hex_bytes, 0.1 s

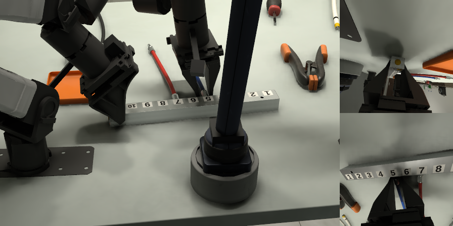R 58 561 851, 14 99 2, -97 14 -18, 18. L -95 561 799, 62 78 10, -16 0 99, 30. Camera 578, 0 58 82, 100 1 0

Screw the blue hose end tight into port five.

7DC7FB7D75677E5813AA0800800800800800800BC3
